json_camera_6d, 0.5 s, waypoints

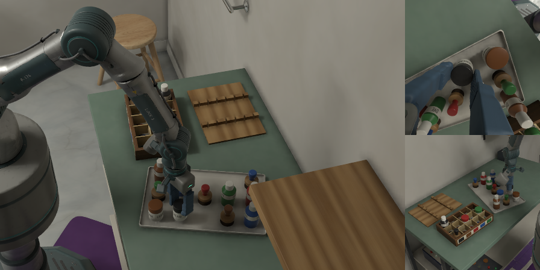R -80 196 1707, -3 70 71, -68 -53 50, 41. Base. Camera 1432, 4 -70 -72
{"arm": {"position": [-0.080, 0.196, 1.707], "rotation": [-0.728, 0.474, -0.495, -0.685, -0.534, 0.495], "gripper": 0.041}, "base": [0.000, 0.000, 0.000]}

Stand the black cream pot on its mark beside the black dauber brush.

{"arm": {"position": [-0.090, 0.101, 1.690], "rotation": [-0.753, 0.453, -0.476, -0.657, -0.554, 0.511], "gripper": 0.039}, "base": [0.000, 0.000, 0.000]}
